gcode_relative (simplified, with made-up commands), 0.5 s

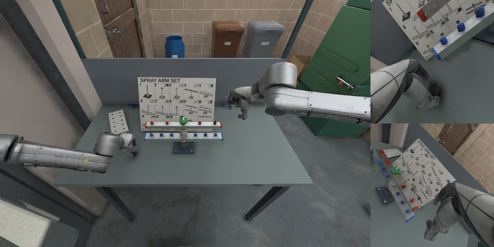R 621 -216 241, 0 0 -100, 90 43 0, 28, tips 15 20 122, 17 82 123, 6 47 80, -11 43 71. L 589 260 17, 0 0 -100, -100 1 0, 19, tips 14 -25 134, 17 -72 135, 7 -48 69, -11 -46 61. Base. Head -1 45. Camera 137 -1 662, 71 -1 -70, -1 -100 0

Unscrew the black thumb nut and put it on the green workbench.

T1 G91 G1 X6.7 Y53.4 Z-24.9 A-0.3 B0.3 C-15.9 S28.5
T2 G91 G1 X0.0 Y0.0 Z0.0 A0.0 B0.0 C0.0 S25.5
T2 M100 (thumb) -1.3 6.8 0.2
T2 M100 (index) -0.3 -6.8 0.2
